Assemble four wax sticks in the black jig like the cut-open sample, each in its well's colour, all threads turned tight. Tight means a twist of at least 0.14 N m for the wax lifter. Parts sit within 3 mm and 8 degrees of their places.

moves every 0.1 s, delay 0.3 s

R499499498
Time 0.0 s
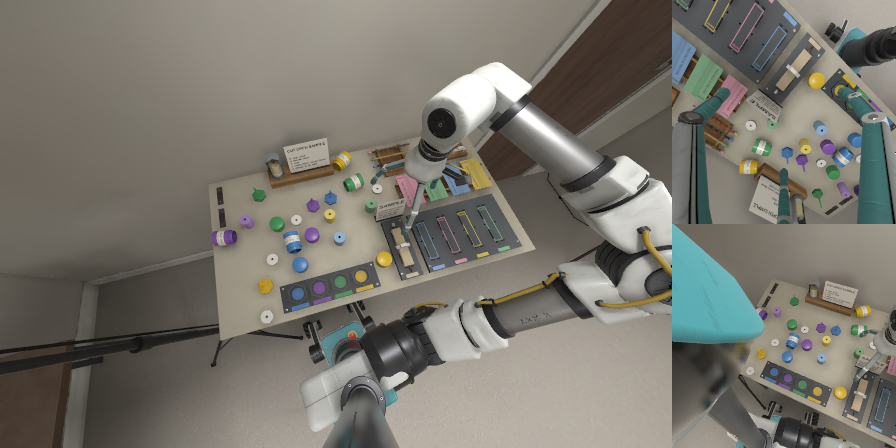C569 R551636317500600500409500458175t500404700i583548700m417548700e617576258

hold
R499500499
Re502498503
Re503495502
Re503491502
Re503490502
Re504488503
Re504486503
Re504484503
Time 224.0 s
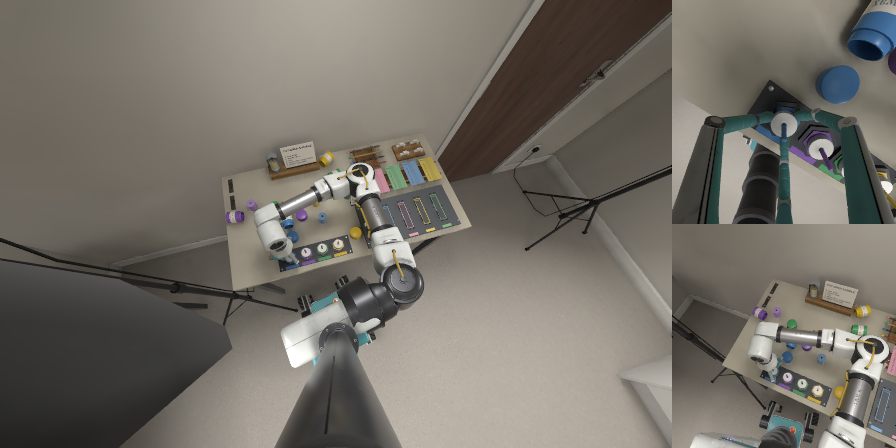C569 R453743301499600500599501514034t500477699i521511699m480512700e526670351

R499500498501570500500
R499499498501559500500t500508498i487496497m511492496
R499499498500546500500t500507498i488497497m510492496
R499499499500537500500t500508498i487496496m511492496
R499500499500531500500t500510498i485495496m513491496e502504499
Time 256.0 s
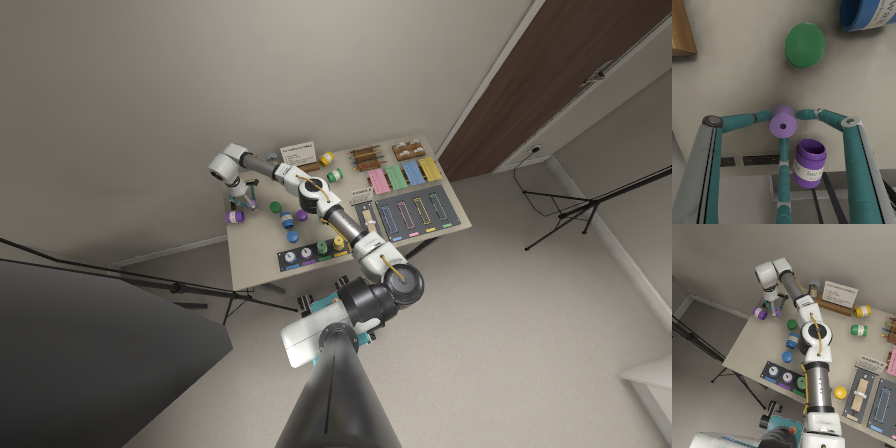C569 R403741364500600500468500405041t500473700i524514700m477514700e487663333

Rt500506498i492495497m508495497
Rt500511496i486492495m513491495
Rt500514496i483490494m517489494
R501494498i484490495
R501487497500499500500i485490495
R507479492500498500500
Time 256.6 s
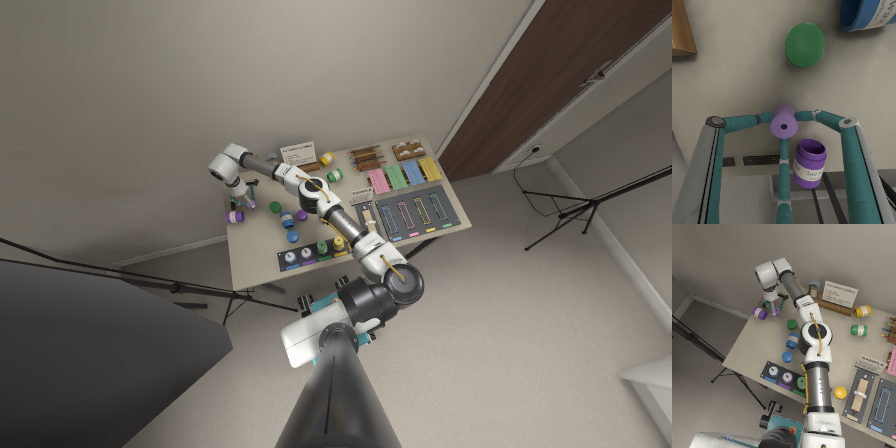C569 R403741364500600500468500405033t500478699i520513699m480512699e487663333

R517473484500496500500
R530470473500494500500
R542469463500492500500
R550470456500492499500
R555472453499491499500
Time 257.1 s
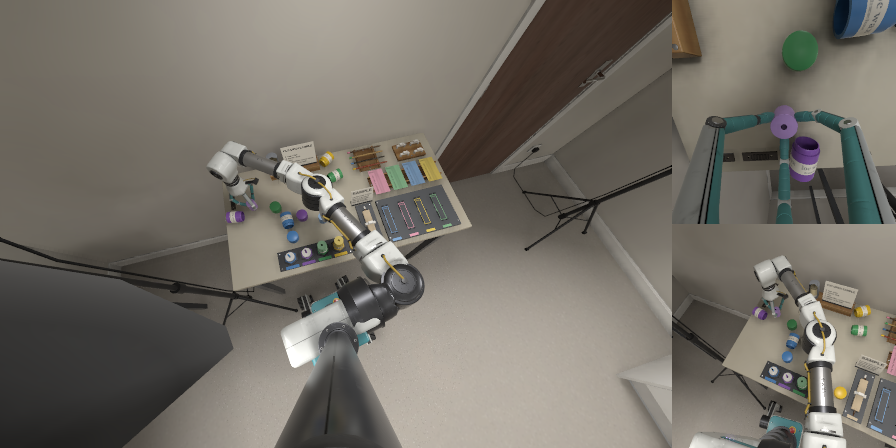C569 R405736363500600501470500405033t500478699i520512699m480512699e491661336

R557474451499491499500
R557477450499491499500
R557480449499491499500
R557483448499490499500
R558485448499490499500
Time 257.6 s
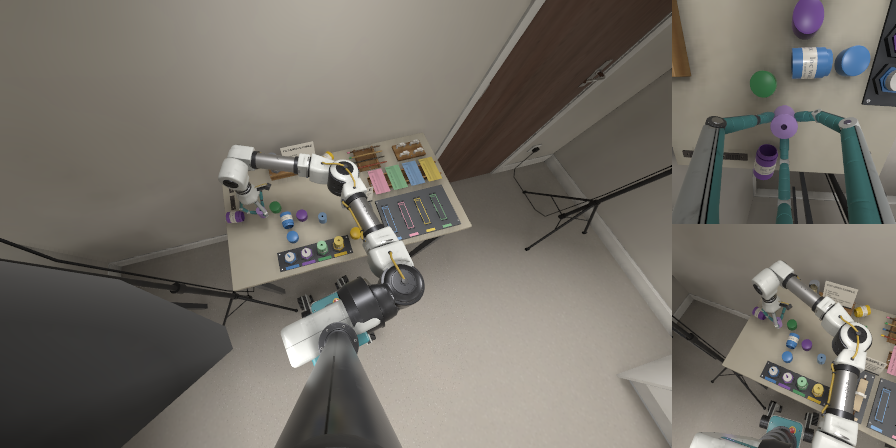C569 R426724345499600501483501402033t500478699i520512699m480512699e517659350

R558487448499490499500
R558488448499491499500e536491506
R558490448499491499500e535485505
R554493452499492499500e530487503
R547498458499493498500i486489495m515489494e524494502
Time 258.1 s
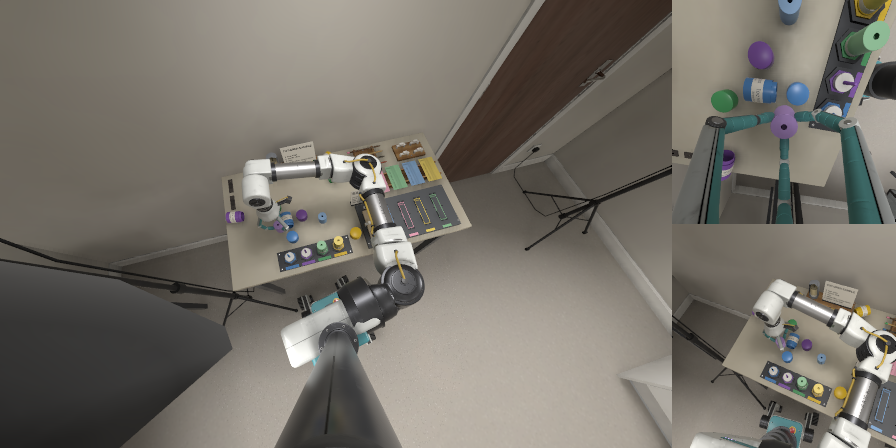C569 R447718326499600501495501400033t500478699i520512699m480512699e530659353

R535502467499494499500
R524506477499496499500
R514508485499497499500
R507508492
R502506496
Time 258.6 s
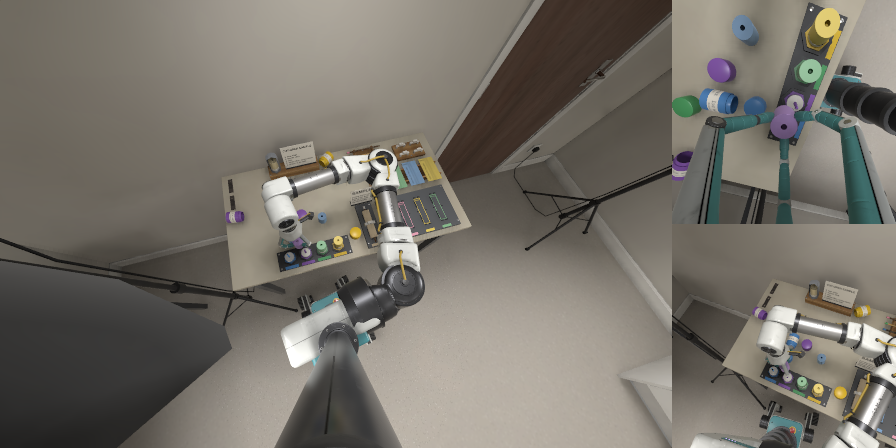C569 R468716308499600501506501400033t500478699i520512699m480512699e542655355

R500504498
hold
hold
hold
hold
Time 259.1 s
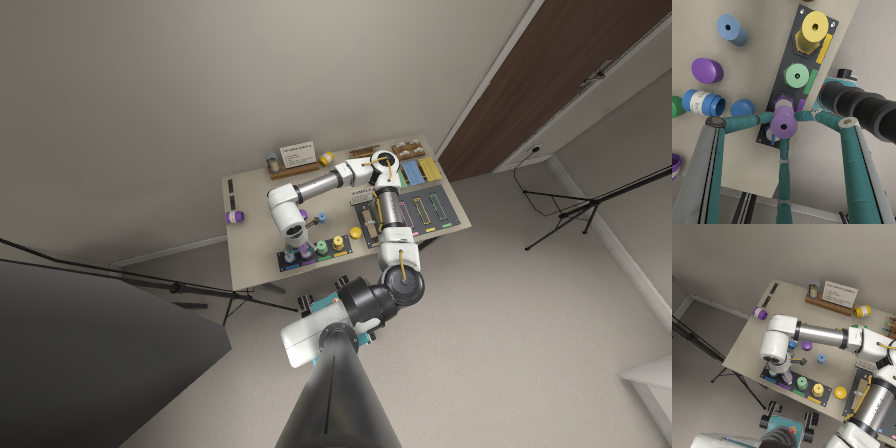C569 R471719305500600500508500400033t500478699i520512699m480512699e543657355

hold
R499499499
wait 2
R499500499
R499501499501500501500m514488495
R499502499
R499504499
R499505499
R499506499
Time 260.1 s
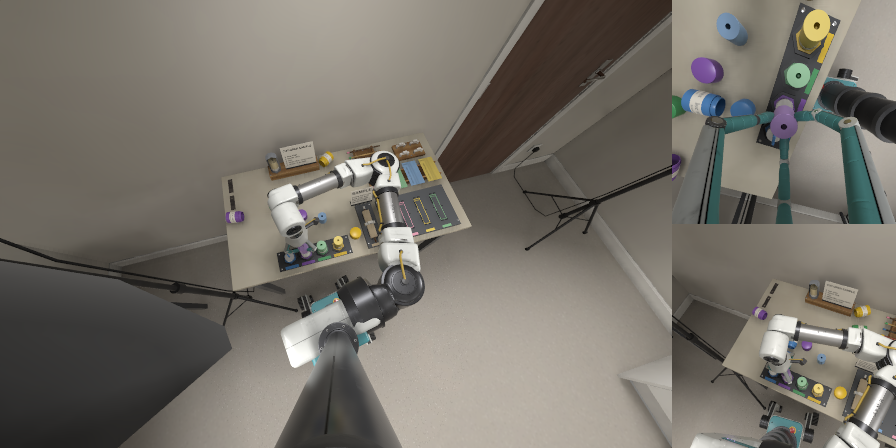C569 R471720306499600501508501400033t500477699i520512699m480512699e543657355

R500506499
R500506499
R500506498
R500506498
R499506498
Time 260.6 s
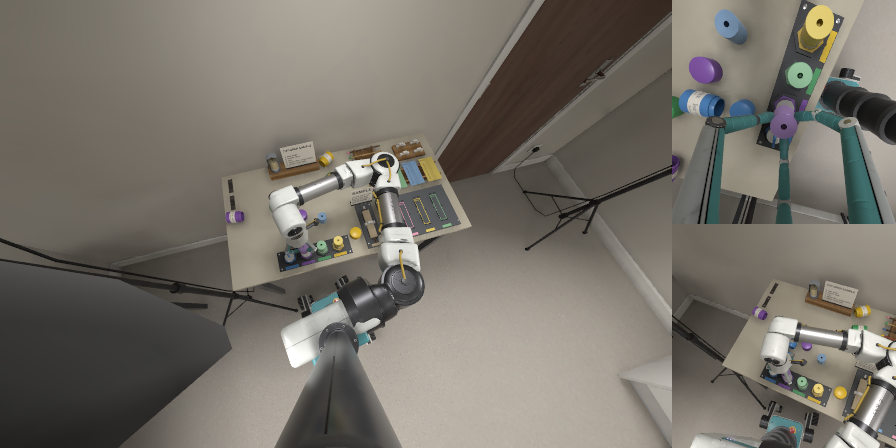C569 R471722306499600501508501400033t500477699i520512699m480512699e544659355

R499506499
R499506499
R499506499
R500506499
R500506498
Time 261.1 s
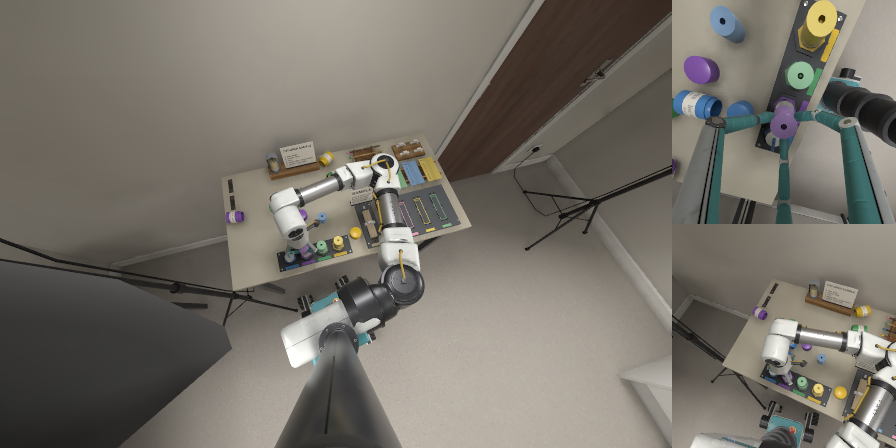C569 R471725306499600501508501400033t500477699i520512699m480512699e544661355

R500506498
R499506498
R499506499
R499507499
R500507499
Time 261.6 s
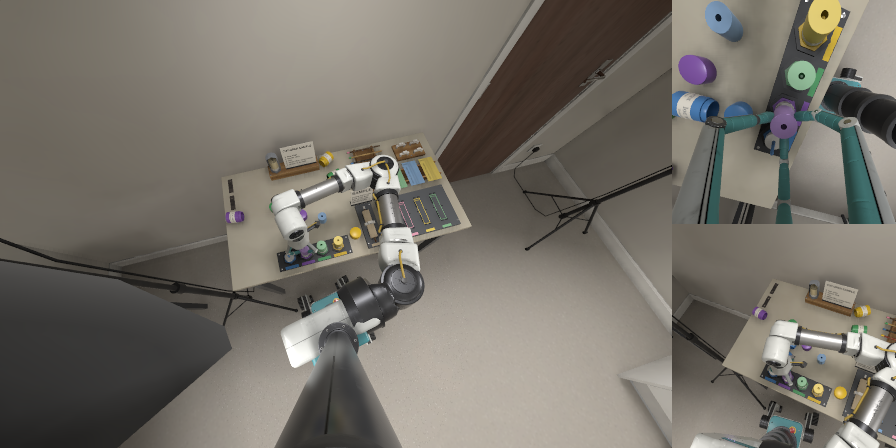C569 R471728306499600501508501400033t500477699i520512699m480512699e544662355

R500506499
R500506499
R499506498
R499505498
hold
